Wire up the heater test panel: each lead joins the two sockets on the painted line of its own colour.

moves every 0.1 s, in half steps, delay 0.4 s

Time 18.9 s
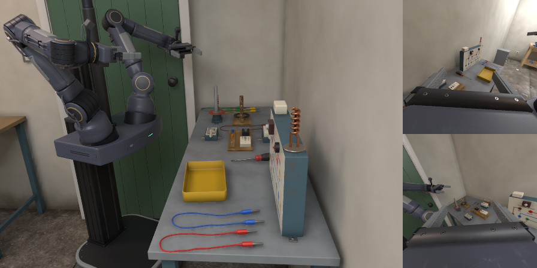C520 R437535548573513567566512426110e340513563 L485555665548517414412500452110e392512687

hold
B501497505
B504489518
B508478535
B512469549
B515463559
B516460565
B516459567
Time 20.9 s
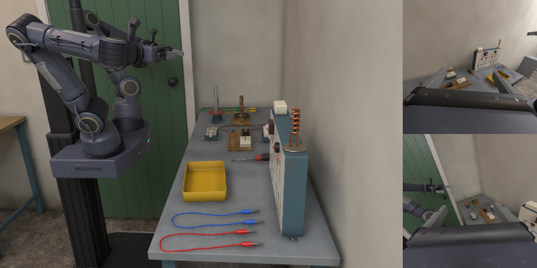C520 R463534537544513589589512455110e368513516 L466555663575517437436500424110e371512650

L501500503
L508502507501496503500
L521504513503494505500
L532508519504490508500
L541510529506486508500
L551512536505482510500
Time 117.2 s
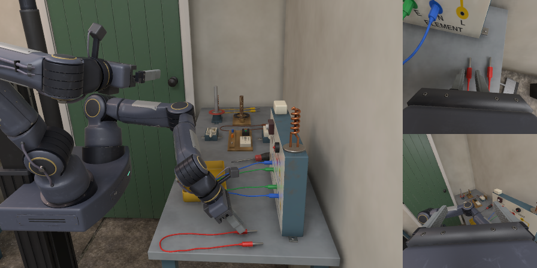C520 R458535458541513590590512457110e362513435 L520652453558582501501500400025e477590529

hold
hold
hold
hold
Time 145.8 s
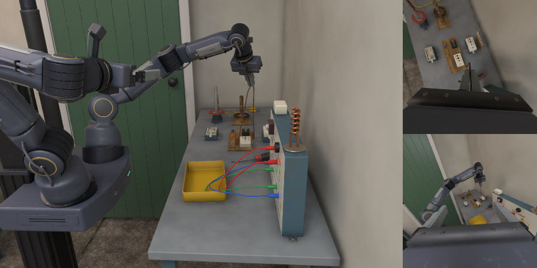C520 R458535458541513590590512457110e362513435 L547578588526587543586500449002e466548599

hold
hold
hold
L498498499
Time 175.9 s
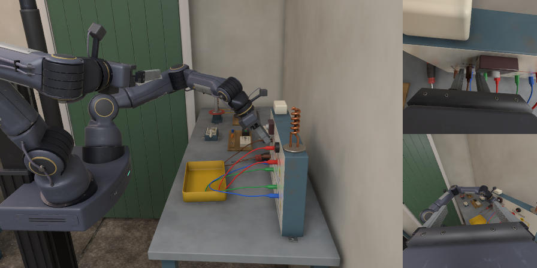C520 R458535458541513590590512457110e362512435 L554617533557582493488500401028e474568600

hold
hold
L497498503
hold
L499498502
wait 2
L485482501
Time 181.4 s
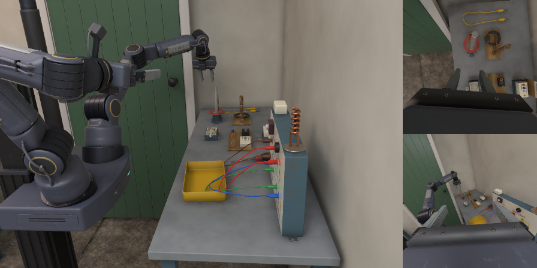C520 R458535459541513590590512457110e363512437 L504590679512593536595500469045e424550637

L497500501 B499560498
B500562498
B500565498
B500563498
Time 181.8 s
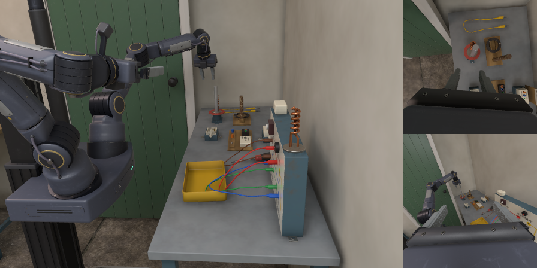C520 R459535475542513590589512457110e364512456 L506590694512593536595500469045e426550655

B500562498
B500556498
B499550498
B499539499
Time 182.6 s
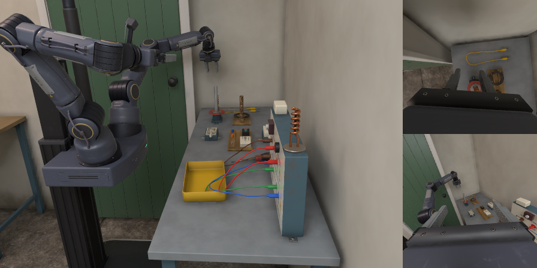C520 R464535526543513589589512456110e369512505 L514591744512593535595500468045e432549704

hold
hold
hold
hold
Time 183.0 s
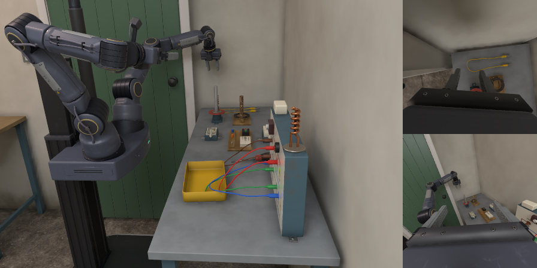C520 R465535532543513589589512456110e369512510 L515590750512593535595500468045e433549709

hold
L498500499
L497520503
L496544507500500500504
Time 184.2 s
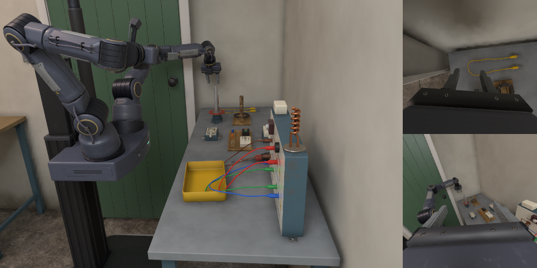C520 R465535532543513589589512456110e369512510 L514616754512593535595500468049e431560714

L497566501
L498542499
L499516497
hold
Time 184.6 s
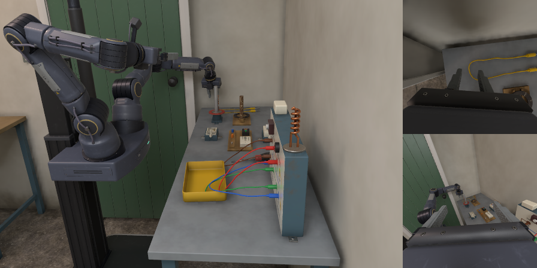C520 R465535532543513589589512456110e369513510 L514638756512593535595500468038e432571717

hold
hold
L499514502501500498494
L501532504501500498489
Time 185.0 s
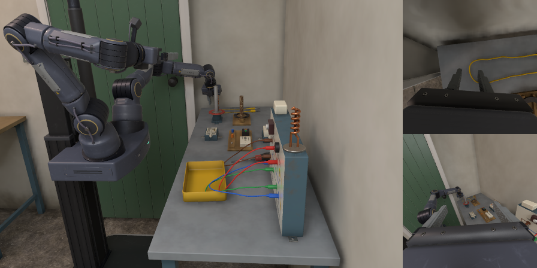C520 R465535532543513589589512456110e369513510 L514644755512593535595500468038e432574717

L501542504
L503538503500500500489
L501532503
L499522502
L497512501
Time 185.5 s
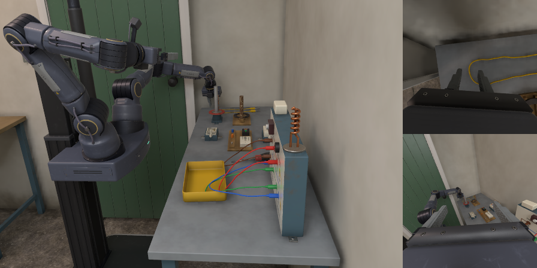C520 R465535532543513589589512456110e369513510 L514648756512593535595500468028e433577718

L498502499
hold
L498500499500500500476
hold
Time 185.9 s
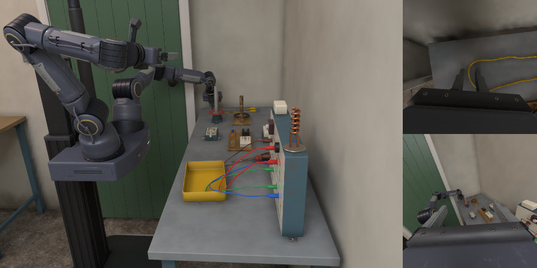C520 R465535532543513589589512456110e369513510 L515655757512593535595500468024e434580717

hold
hold
hold
hold
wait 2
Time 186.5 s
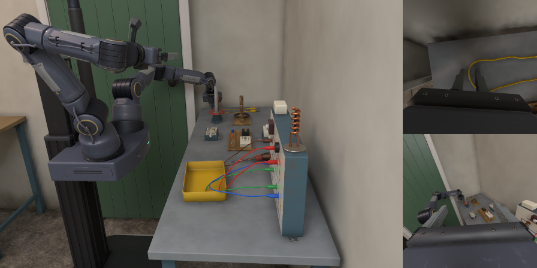C520 R464535532543513589589512456110e369513510 L514655757512593535595500468011e434580718

L501478498
L501450496
L499418496
L500400494e493456496
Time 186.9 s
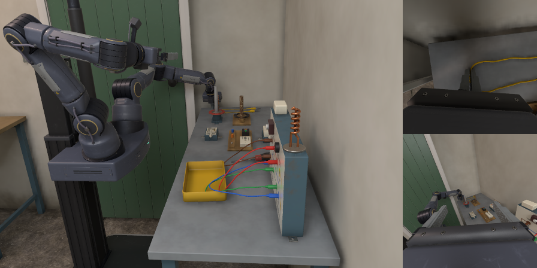C520 R464535532543513589589512456110e369513510 L514655757512593535595500468002e434580718

L500390494
L499388496
L502388494
L502386494
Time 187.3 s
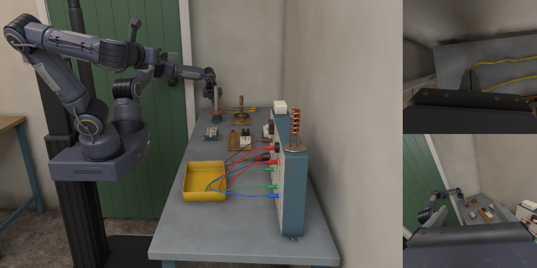C520 R465535532543513589589512456110e369512510 L515642756513593536595500468002e433572717

L500386494
L496386492
L493388489
L487390487500498500500
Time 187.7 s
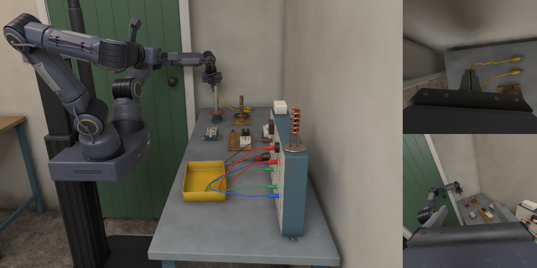C520 R465535532543513589589512456110e369512510 L516619756512593535595500468002e433561714

L482390485502496501500e501460477
L477394482504496499500
L471396480504494499500
L469402479503494499500
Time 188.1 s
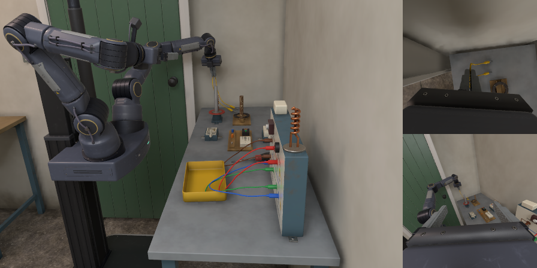C520 R465535532543513589589512456110e369512510 L515594754512593535595500468002e434550709

L476428483503496499500
L483450488
L489474494
hold
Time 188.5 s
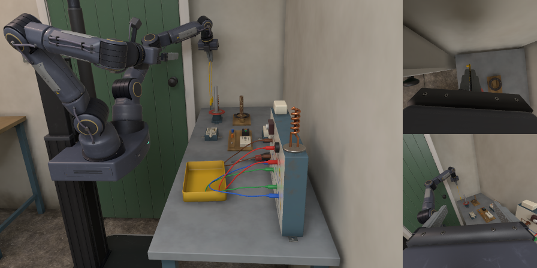C520 R465535532543513589589512456110e369512510 L510571750511592538596500471002e432541703

hold
hold
hold
hold
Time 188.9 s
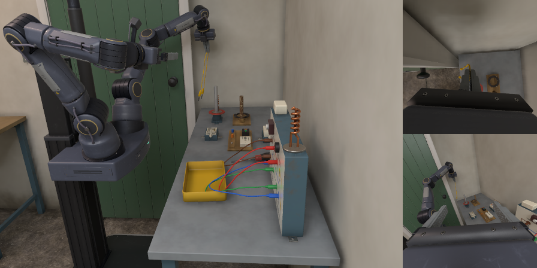C520 R465535532543513589589512456110e369512510 L507562748511591539596500472002e432538701

hold
hold
hold
hold
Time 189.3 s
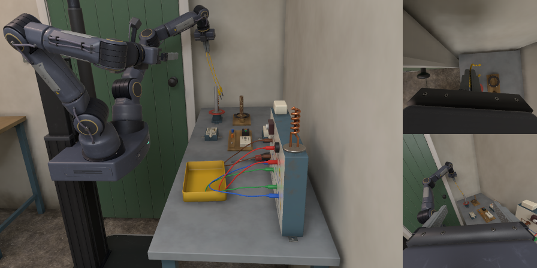C520 R465535532543513589589512456110e369512510 L507563748511591539596500472002e432538702

hold
hold
hold
hold
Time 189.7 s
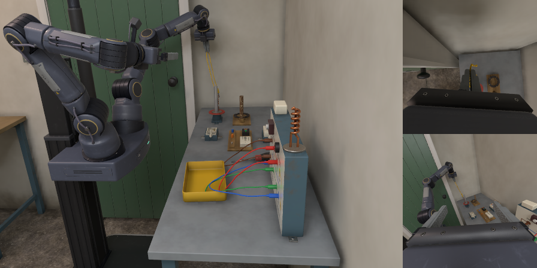C520 R465535532543513589589512456110e369512510 L507563748511591539596500472002e432538702

hold
hold
hold
hold
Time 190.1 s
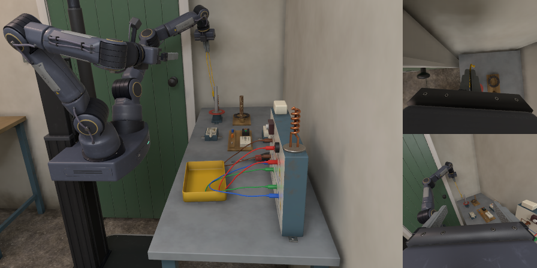C520 R465535532543513589589512456110e369512510 L507563748511591539596500472002e432538702

hold
hold
hold
hold
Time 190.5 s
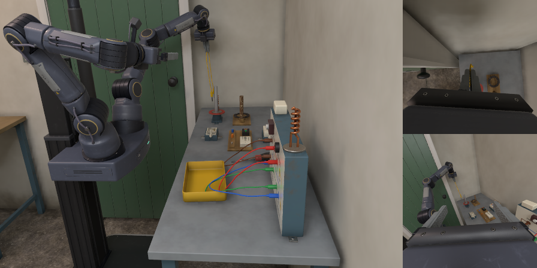C520 R465535532543513589589512456110e369512510 L507563748511591539596500472002e432538702

hold
hold
hold
hold
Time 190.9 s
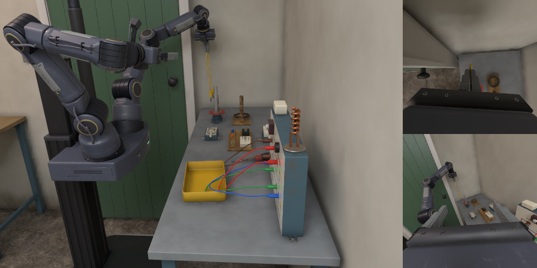C520 R465535532543513589589512456110e369512510 L507563748511591539596500472002e432538702

hold
hold
hold
hold
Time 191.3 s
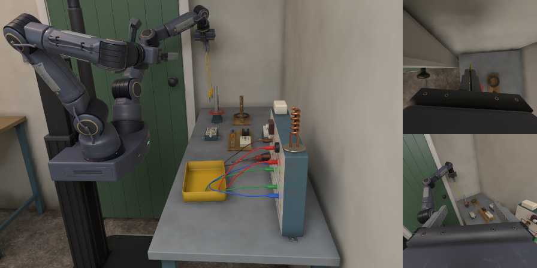C520 R465535532543513589589512456110e369512510 L507563748511591539596500472002e432538702

hold
hold
hold
hold
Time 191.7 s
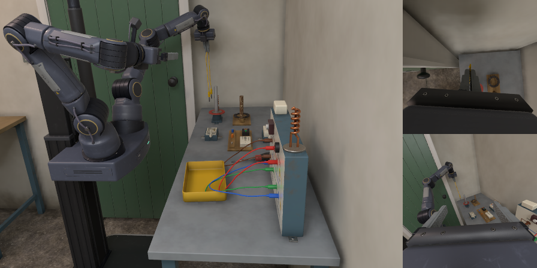C520 R465535532543513589589512456110e369512510 L507563748511591539596500472002e432538702

hold
hold
hold
B500495500
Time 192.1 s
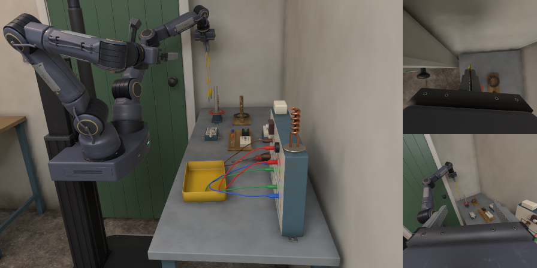C520 R465535532543513589589512456110e369512510 L507563748511591539596500472002e432538702

B500487500
B500477500
B500469500
B500460501
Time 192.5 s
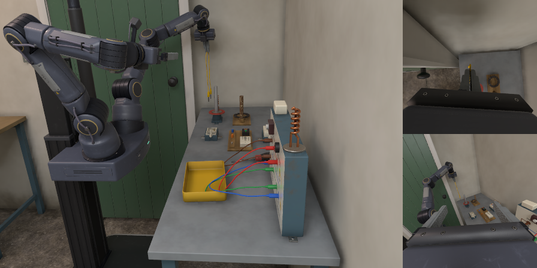C520 R465534532543513589589512456110e369512509 L507563748511592539596500472002e431538701

B500453501
B500446501
L497498497 B501441500
B501437501
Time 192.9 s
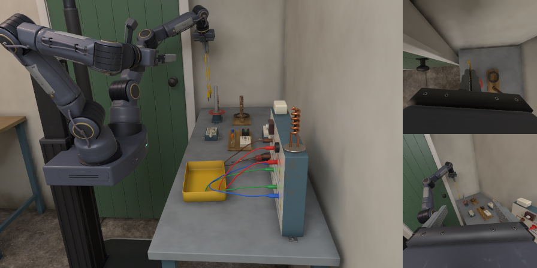C520 R463535518543513589589512456110e367512496 L505563735511591539596500473002e430537688

B500434501
B500430501
B500431500
B500432500
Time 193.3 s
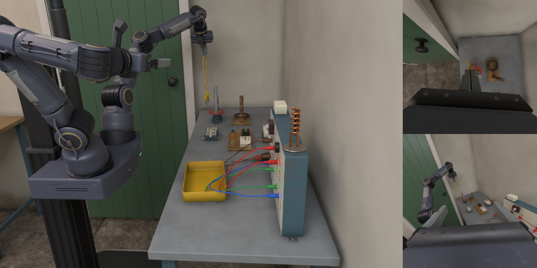C520 R460535493543513589589512456110e365512471 L502562710511591539596500473002e427537663

B500434501
B501437501
B500442501
B500448500
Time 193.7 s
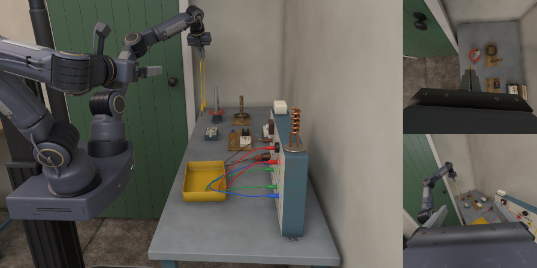C520 R457535463543513590589512456110e361512442 L498563680511591539596500473002e423538633

B500455500
B500464501
B500471501
B500480500
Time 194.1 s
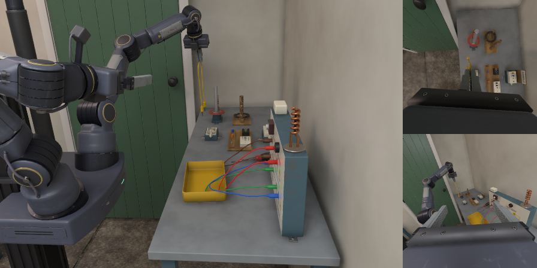C520 R454535438542513590589512456110e359512416 L495563655511591539596500473002e420538608

B500490500
hold
hold
hold
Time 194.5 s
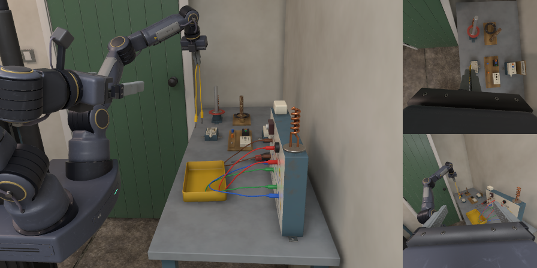C520 R453535424542513590589512456110e357512403 L493562641511591539596500473002e418538595

hold
hold
hold
hold
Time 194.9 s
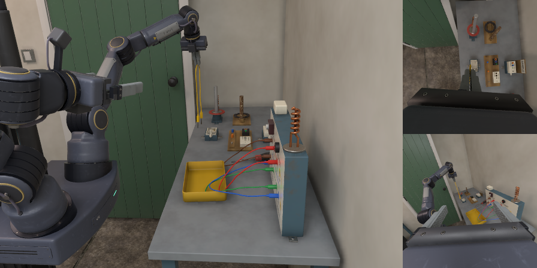C520 R453535425542513590589512456110e357512402 L493563642511591539596500473002e418538594

hold
hold
hold
hold
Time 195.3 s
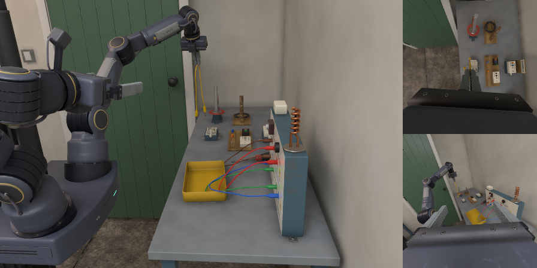C520 R453535424542513590589512456110e357512402 L493563641511591539596500473002e418538594

hold
hold
hold
hold
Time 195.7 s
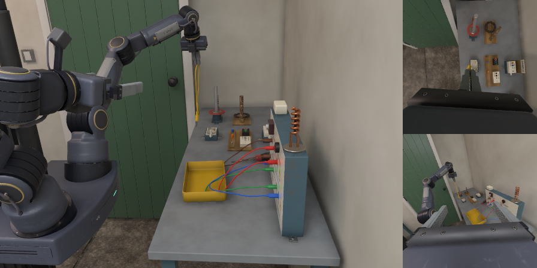C520 R453535424542513590589512456110e357512402 L493563641511591539596500473002e418538594

hold
hold
hold
hold
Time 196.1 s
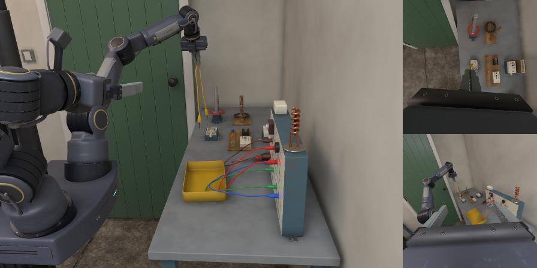C520 R453535424542513590589512456110e357512402 L493563641511591539596500473002e418538594

hold
hold
hold
hold
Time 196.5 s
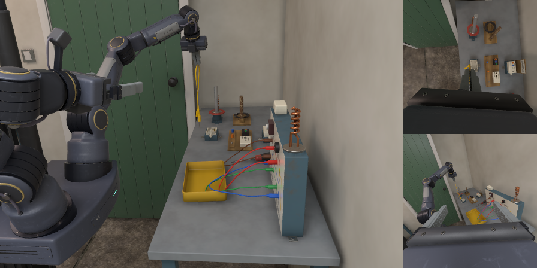C520 R453535424542513590589512456110e357512402 L493563641511591539596500473002e418538594

hold
hold
hold
hold
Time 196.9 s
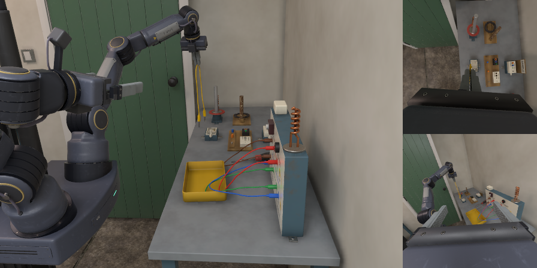C520 R453535424542513590589512456110e357512402 L493563641511591539596500473002e418538594

hold
hold
hold
hold
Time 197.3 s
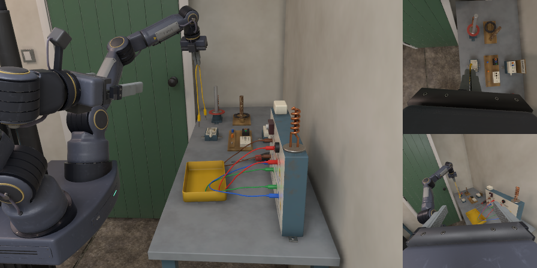C520 R453535424542513590589512456110e357512402 L493563641511591539596500473002e418538594

hold
hold
hold
hold
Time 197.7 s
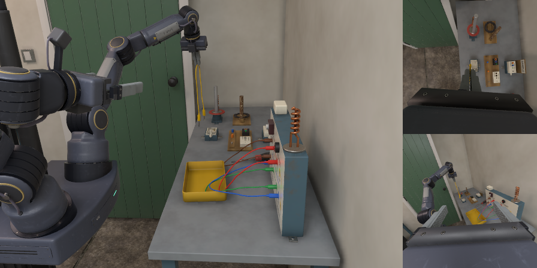C520 R453535424542513590589512456110e357512402 L493563641511591539596500473002e418538594

hold
hold
hold
hold
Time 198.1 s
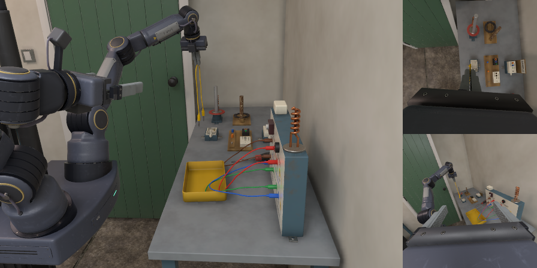C520 R453535424542513590589512456110e357512402 L493563641511591539596500473002e418538594

hold
hold
hold
hold
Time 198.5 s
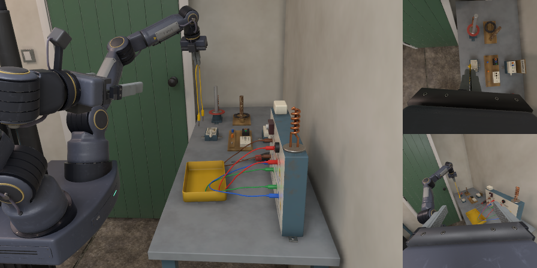C520 R453535424542513590589512456110e357512402 L493563641511591539596500473002e418538594

hold
L499498491500516500500
L501498484501532498500
L500496475501538498500
L501496466499536497500
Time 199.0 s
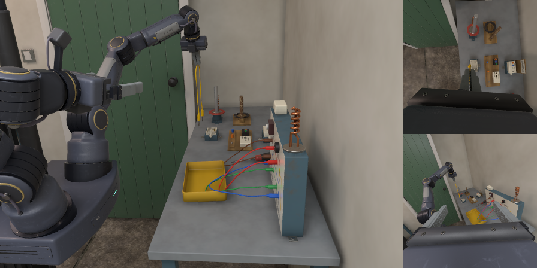C520 R453535424542513590589512456110e357512402 L493563641511591539596500473002e418538594

L501498458499536497500
L500498451501536498500
L498498442500538500500
L499498434498538499500
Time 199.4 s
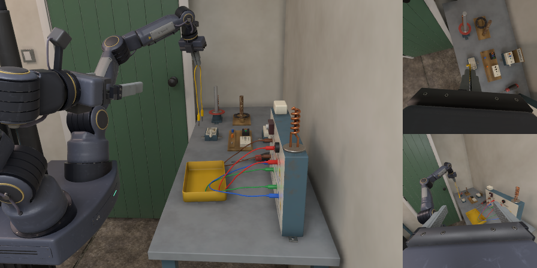C520 R453535424542513590589512456110e357512402 L494563636521591535586499450002e411536595

L501498429499536497500
L499498422499538497500e473504506
L499498417500538500500e478508507
L498498419500536500500
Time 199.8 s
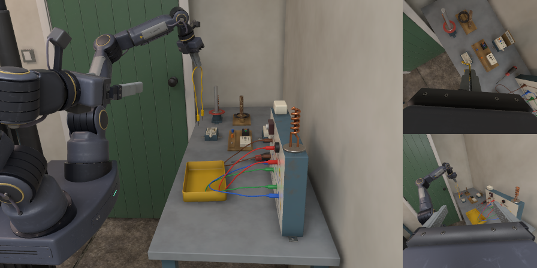C520 R453535424542513590589512456110e357512402 L494563625531591528569498428002e403535595

L498498419499536497500
L499498417499538497500
L499498417500538500500
L499500417500536500500
